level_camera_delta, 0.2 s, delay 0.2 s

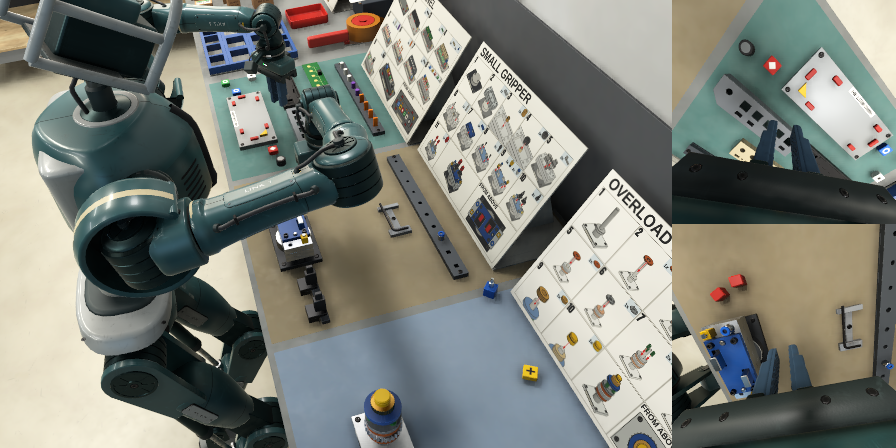R -75 826 967, 0 100 0, 96 0 27, 15. L -203 828 1329, 0 100 0, -72 0 69, 20. Base. Camera 938, -5 69 72, 100 7 0

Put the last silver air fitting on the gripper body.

R603518473500500500513 L500500500 B500500500
